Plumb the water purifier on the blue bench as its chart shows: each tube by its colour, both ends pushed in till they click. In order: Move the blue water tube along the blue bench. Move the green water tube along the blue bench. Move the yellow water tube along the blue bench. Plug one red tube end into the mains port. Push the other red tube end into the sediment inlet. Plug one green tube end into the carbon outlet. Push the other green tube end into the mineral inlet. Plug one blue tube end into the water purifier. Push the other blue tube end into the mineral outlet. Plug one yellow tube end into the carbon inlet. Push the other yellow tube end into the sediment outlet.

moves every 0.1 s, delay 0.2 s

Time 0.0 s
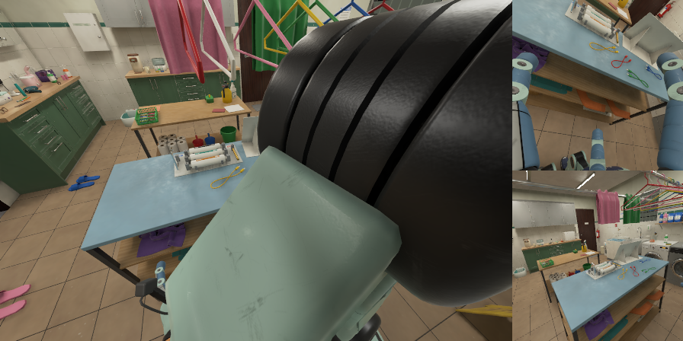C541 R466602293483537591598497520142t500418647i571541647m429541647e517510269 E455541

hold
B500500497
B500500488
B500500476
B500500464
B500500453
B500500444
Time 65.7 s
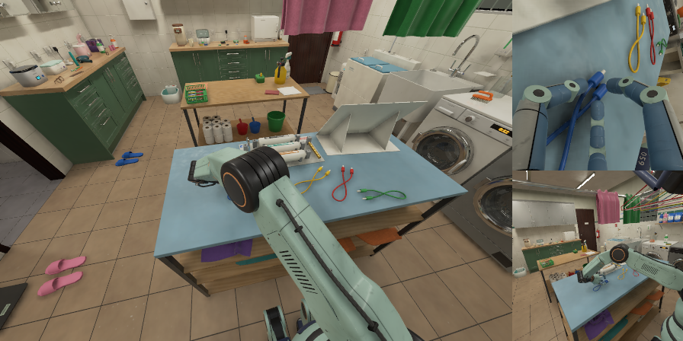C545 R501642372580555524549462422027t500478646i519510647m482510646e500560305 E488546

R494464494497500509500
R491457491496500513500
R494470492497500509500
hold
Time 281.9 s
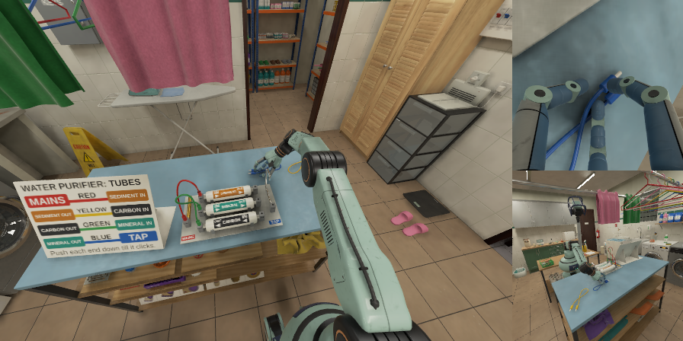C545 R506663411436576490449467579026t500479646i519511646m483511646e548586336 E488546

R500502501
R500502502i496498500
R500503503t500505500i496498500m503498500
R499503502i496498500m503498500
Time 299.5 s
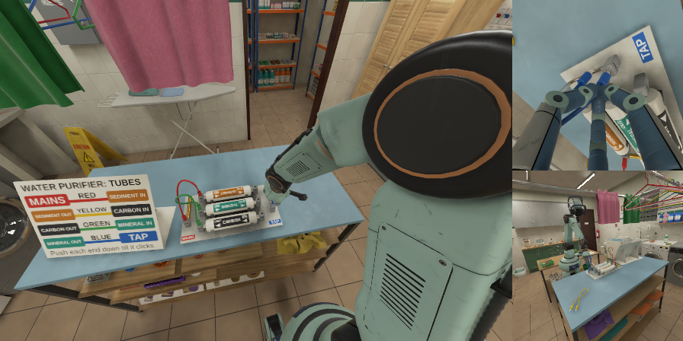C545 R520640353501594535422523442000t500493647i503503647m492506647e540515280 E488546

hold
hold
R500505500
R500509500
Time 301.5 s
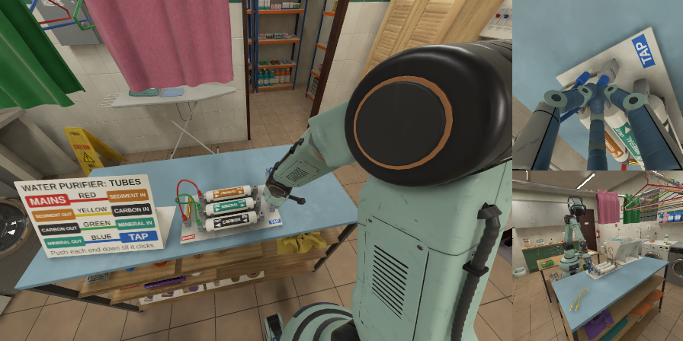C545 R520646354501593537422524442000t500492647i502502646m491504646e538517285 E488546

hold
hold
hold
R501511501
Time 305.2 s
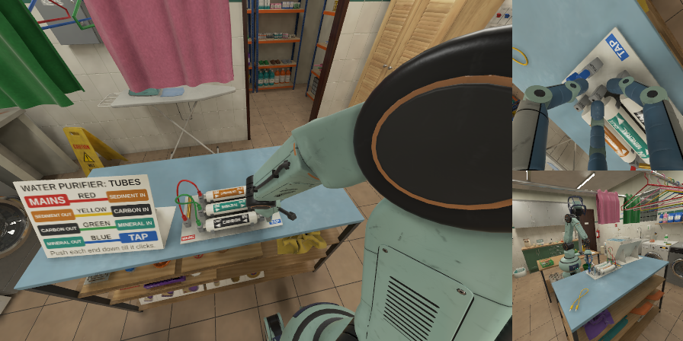C545 R513639341522588542412536470026t500479646i518511647m482510647e531515277 E488546

R482503518507517494500
R487504522507517495500
R494506526507517495500
R502509530507517494500
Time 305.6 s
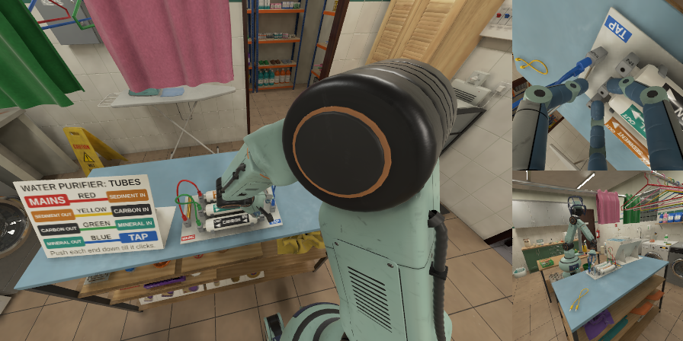C545 R505640348540581542411545497026t500479646i518511647m482510647e519523285 E488546

R507510530507515494500
R506507519505509497500
R502502506
R501499500501500500500
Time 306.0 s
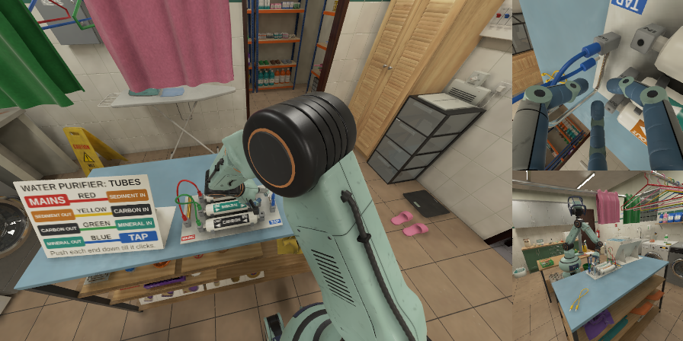C546 R507643359556574538417551522026t500479646i518511647m482510647e512533295 E488546

hold
R500500497500499501500
R504499479496497506500
R510498461492494512500
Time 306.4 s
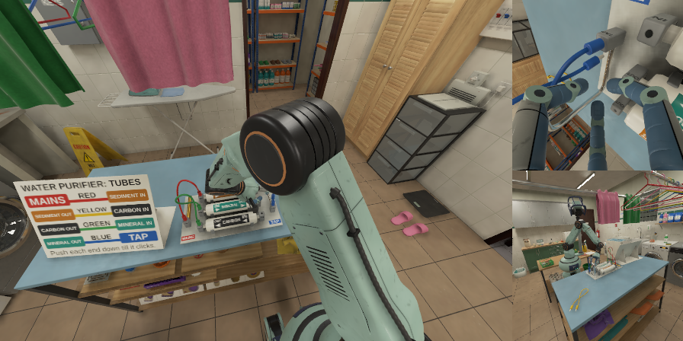C545 R507643360556573538417551524026t500479646i518511647m482510647e512532295 E488546

R515497458491493515500
R517498464491494516500
R518499472490494516500
R520500477490495516500
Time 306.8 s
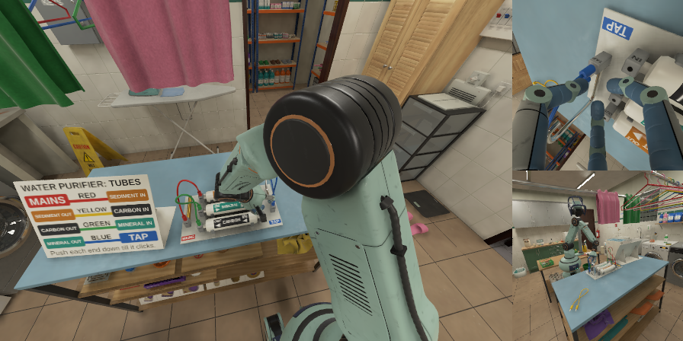C545 R511643346539585535408537512026t500479646i518511647m482510647e524520284 E488546

R522499481490495516500
R523499485491495516500
R523499493491496516500
R523500499492496515500
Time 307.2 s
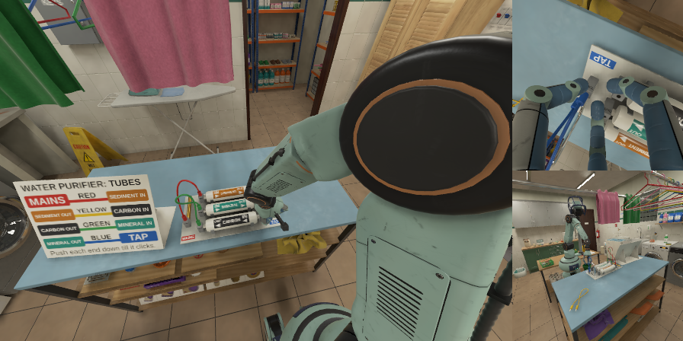C545 R519643335514596524401515499026t500479646i518511647m482510647e538513275 E488546

R522500505492495515500
R521500509492495515500
R519500515492495516500
R517501521492495516500
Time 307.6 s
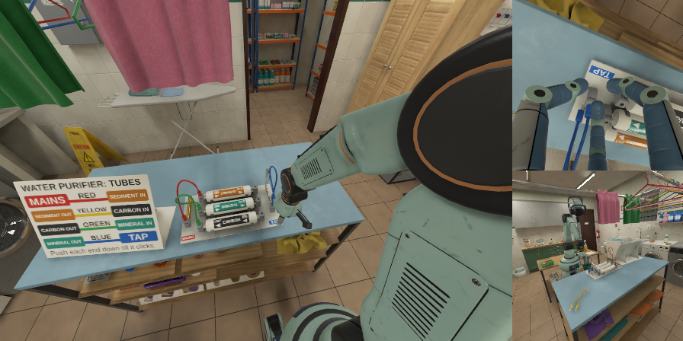C545 R528643335490599513401491493026t500479646i518511647m482510647e546513277 E488546

R514501526492494517500
R512501528492494517500
R508501529493495517500
R504501529493495517500
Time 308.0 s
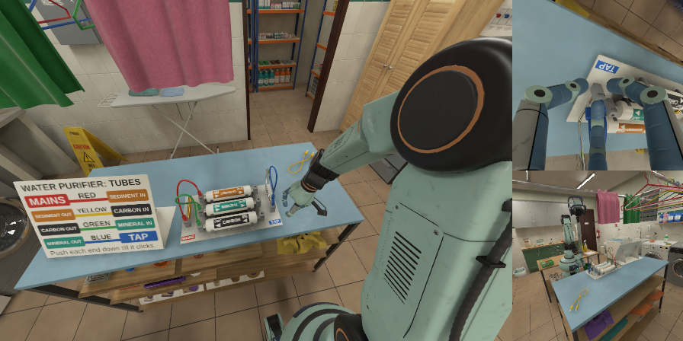C545 R535643344466594499407466487026t500479646i518511647m482510647e552520291 E488546

R501502531493495517500
R499502534493494517500
R496502542494494516500
R493502549494493516500
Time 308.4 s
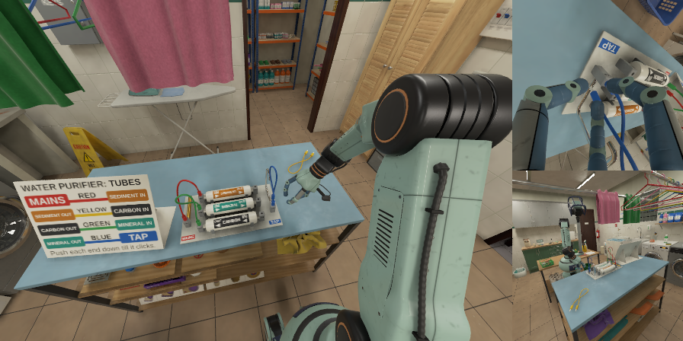C545 R536643357444581486420442485026t500479646i518511647m482510647e559533309 E488546

R494503536496495511500
R497502515499498505500
hold
R499500499
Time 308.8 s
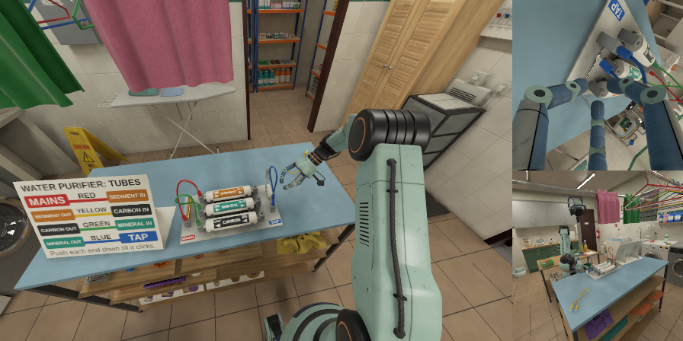C546 R534643373432568474433427483026t500479646i518511647m482510647e562549321 E488546

hold
R495503494500503500500
R489506486500506500500
R485508481500507500500
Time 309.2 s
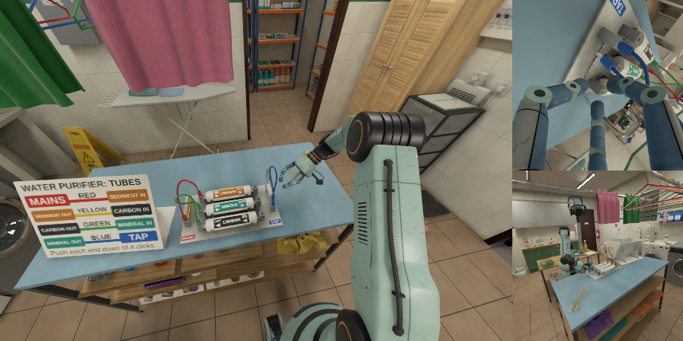C546 R533643373431568475434427483026t500479646i518511647m482510647e562548320 E488546

R485509481500507499500
R485506485500506499500
R486502492
R489500496
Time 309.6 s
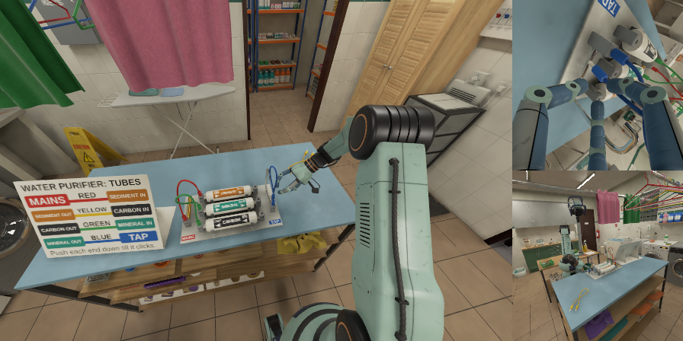C545 R527647366429568482432427490026t500479646i518511647m482510647e559542317 E488546

R491500498
R494500499
hold
hold
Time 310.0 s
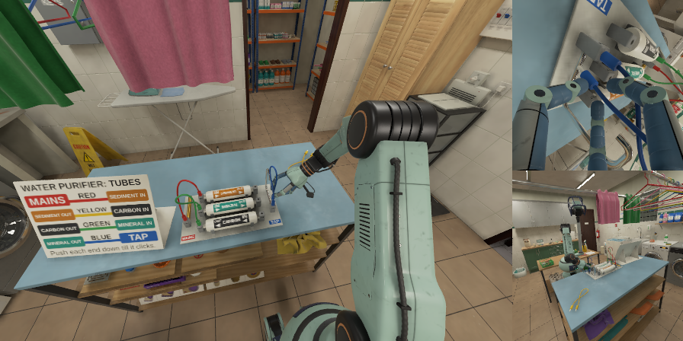C545 R522647364429568483432427491026t500479646i518511647m482510647e557541316 E488546

hold
hold
hold
hold
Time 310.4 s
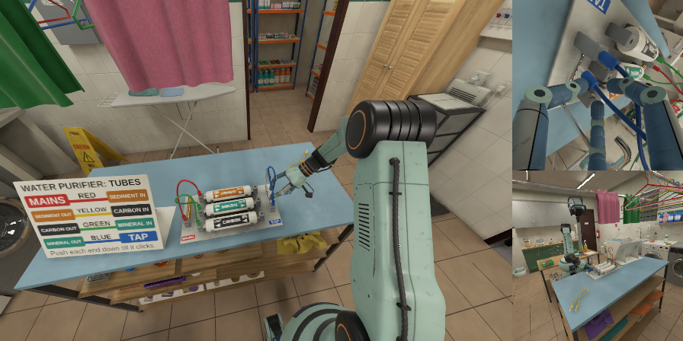C545 R522647364429568483432427491026t500479646i518511647m482510647e557541316 E488546

hold
hold
hold
hold
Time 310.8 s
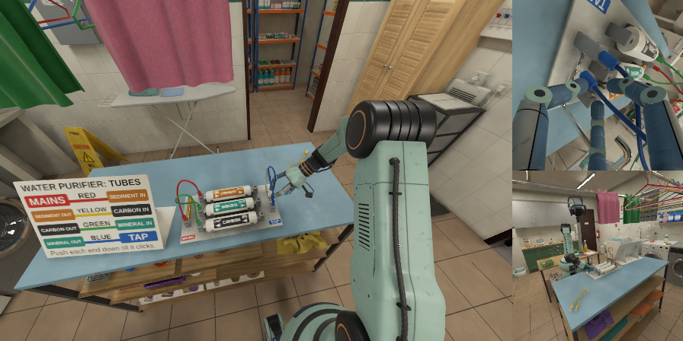C545 R522647364429568483432427491026t500479646i518511647m482510647e557541316 E488546

hold
hold
hold
hold
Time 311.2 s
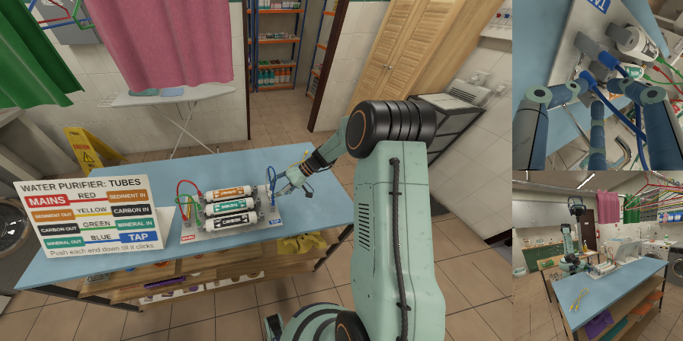C545 R522647364429568483432427491026t500479646i518511647m482510647e557541316 E488546

hold
hold
R498499500500500496500t500503500i497498500m503498500
R497498500501500492500t500505500i496497500m504498500
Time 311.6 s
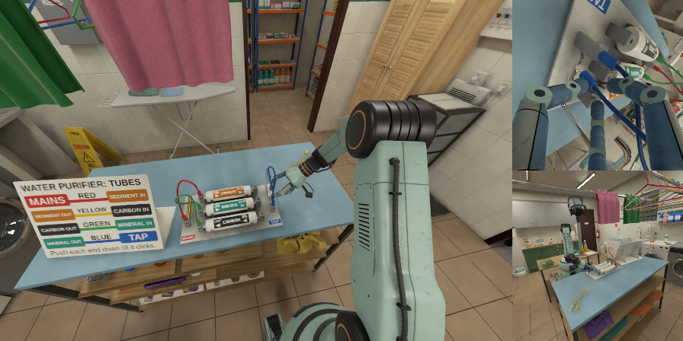C545 R522647364429568483432427491026t500479646i518511647m482510647e557541316 E488546

R496498500502499490500i496497500m504498500
R496499500502499490500t500505500i495497500m504498500
R497499500502499490500t500505500i495497500m504498500
R498499500503500490500t500505500i495497499m504498500
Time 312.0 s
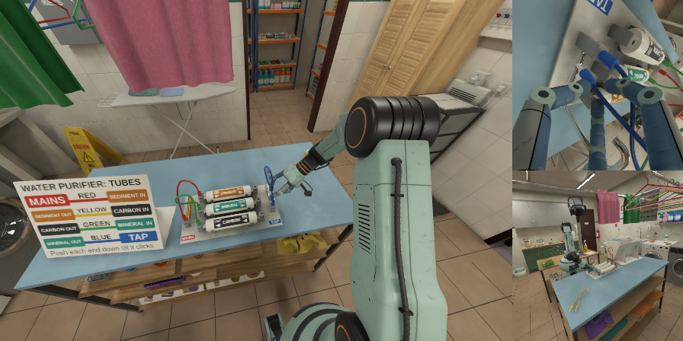C545 R521647364437576484424435490018t500483646i515509647m485508647e554537313 E488546

R498500500502500494500t500505500i494497499m505497500
R499500500t500505500i494497499m505497500
R500501501500500499500t500505500i495498500m505497500
R500500500t500505500i495498500m505497500
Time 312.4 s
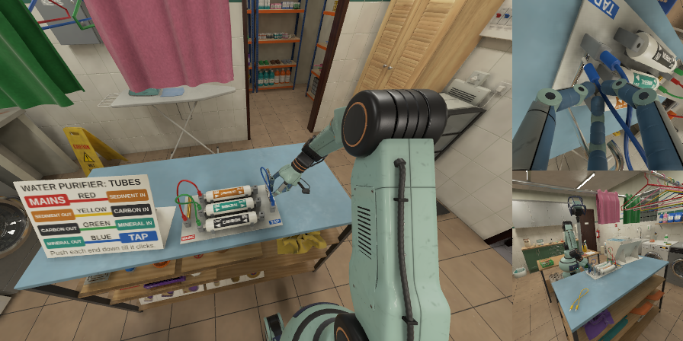C545 R520646364446583486418444488007t500489647i511505647m490506647e551535311 E488546

Rt500505500i495498500m505497500
R500499500t500506499i494497499m506497499
R502496501t500507499i494496499m507496499
R505490501t500504498i496497497m505497497
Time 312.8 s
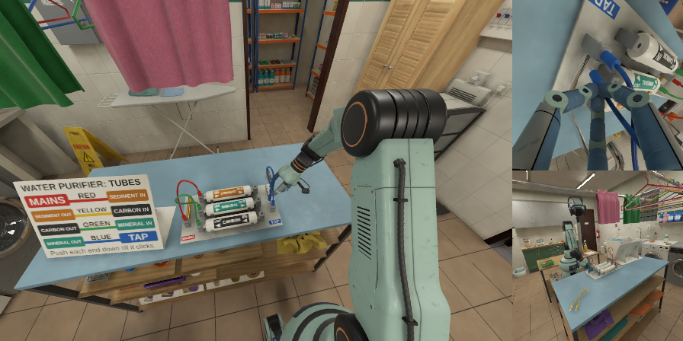C545 R520646364446583486417445488000t500493648i507504648m493504648e551534310 E488546

R509484501t500509496i490494494m511493494
R510480502t500515492i482490489m518489488
R507486502t500520489i476486484m524486483
Ri477486483
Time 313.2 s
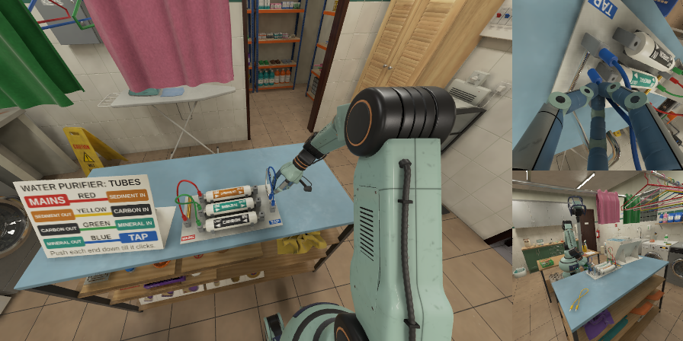C545 R523641364447583486417445488000t500494648i507504648m494504649e552532308 E488546

R500500500t500519489i477486483
Rm523485483
hold
hold
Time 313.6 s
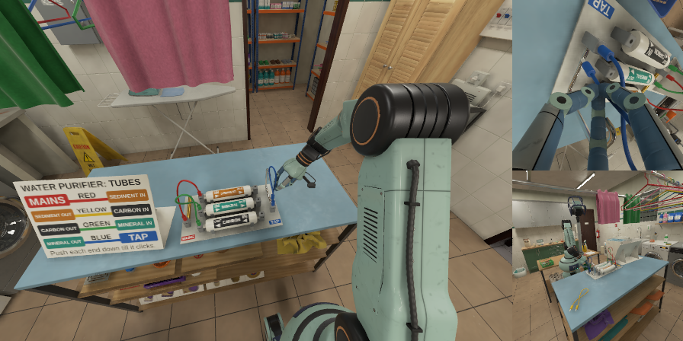C546 R524639365447583486417445488000t500495648i506504648m495504649e553531307 E488546

hold
hold
hold
hold
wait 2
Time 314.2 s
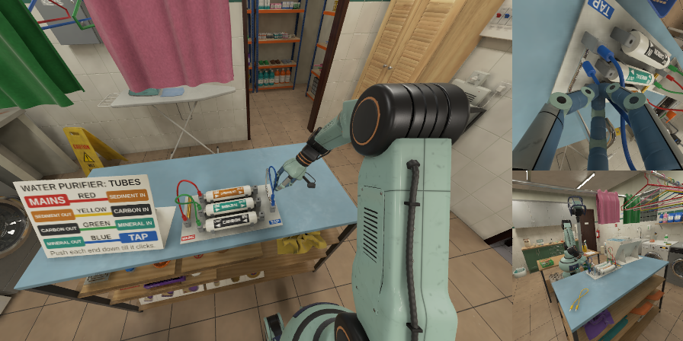C545 R524639365447583486417445488000t500495648i506504648m495504649e553531307 E488546

hold
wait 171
R502503501503497504500t500518489m523486483
R505507502507493507500t500511492i485491488m515490488
R505509502509492509500t500497497i500499495m500499495
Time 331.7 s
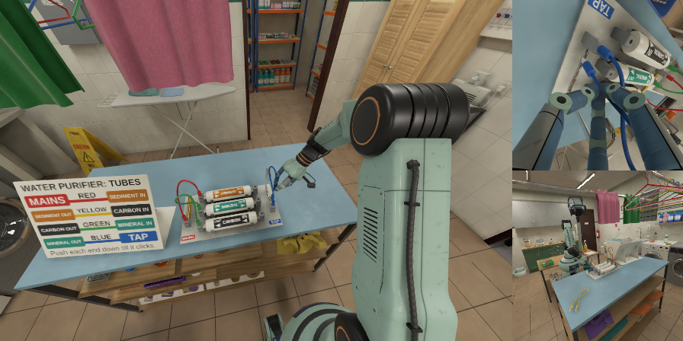C545 R525639365445582486419443485000t500495648i506504648m495504649e553532308 E488546

R504509502510492509500t500487499i510505498m490505498
R502511501510492509500t500487499i511506499m489506499
R500512501509492508500t500490501
R497510500508493507500i505503501
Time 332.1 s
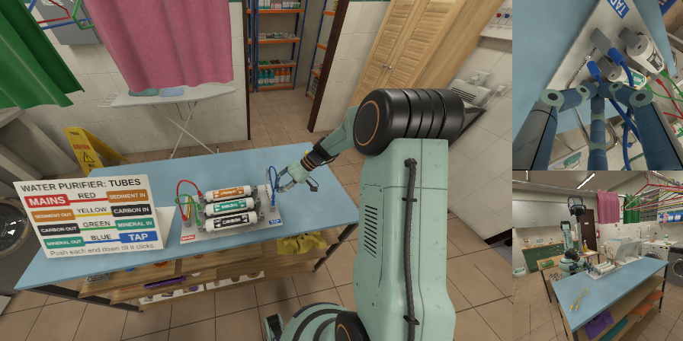C545 R526643366436576490430437467012t500485646i512507645m488507646e557535311 E488546

R494507499506495505500
R492504497503498503500
R491501497
R492500497
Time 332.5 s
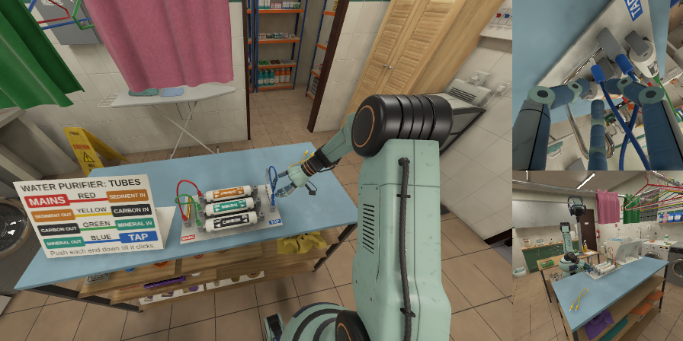C546 R524647365431572492438435456023t500481647i517509646m483510646e557538313 E488546

R494500497
R497500498
hold
R499500500
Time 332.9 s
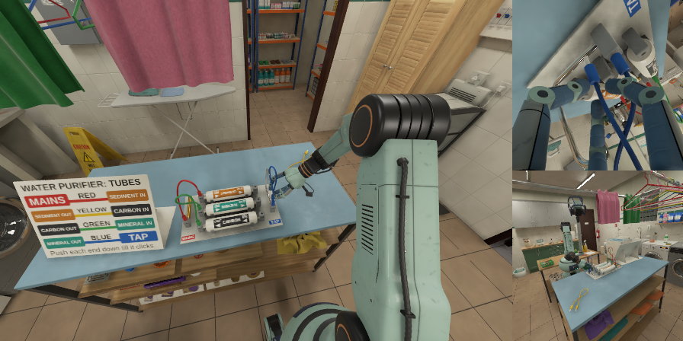C545 R521647364431572492438435456022t500481647i517509646m484509646e556537313 E488546

hold
Rt500506499i496498500m504499500
R499499500
R499497500t500505500i496498500m504498500
R499497500t500504500i496498500m504498500
R499498499t500504500i496498500m504498500
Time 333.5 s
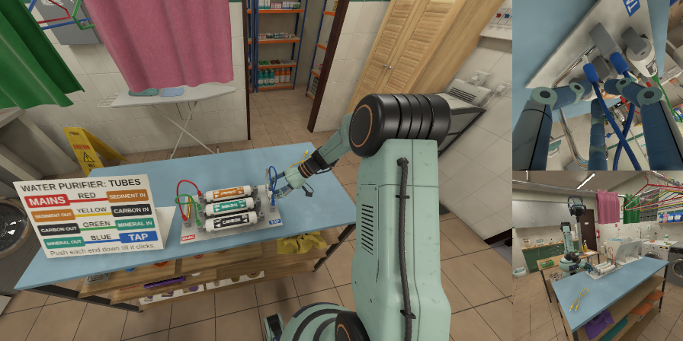C546 R521646364431572492438435456015t500486646i514508647m487508646e556537312 E488546

Rt500505500i496498500m504498500
Rt500504500i496497500m504497500
R500499500501500499500t500505500i495497500m504497500
R500499500501500498500t500506500m504497500
